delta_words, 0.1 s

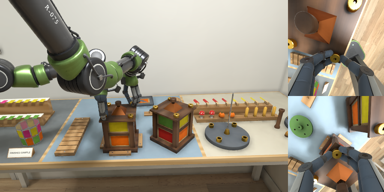R -75 432 873, 3 100 -5, 67 -6 -74, 15, tips 0 -16 144, 12 15 146, -12 16 146. L -191 433 754, -1 100 6, 20 6 -98, 15, tips 0 16 144, 12 -16 146, -12 -15 146. Base. Camera 624, -2 42 91, 100 4 0

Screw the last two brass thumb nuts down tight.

R away 1 tipaway 1 cw 16 close 15t500514494i500488495m500488495 L left 1 near 1 tipnear 1 cw 15 tipleft 1 close 14t500484493i500513495m500513495 B500500500
